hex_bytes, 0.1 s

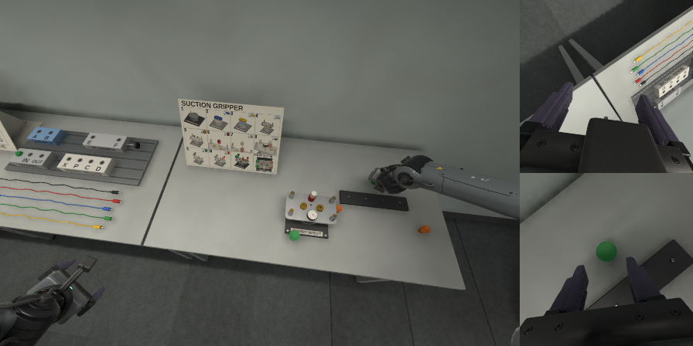R 483 753 389, 33 83 44, 80 0 -60, 56. L -454 605 24, -32 88 35, -64 -47 61, 94. Base. Camera 849, 0 87 49, 100 0 0

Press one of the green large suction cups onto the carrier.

7FF80B880800800800670800800800800800800000800800800
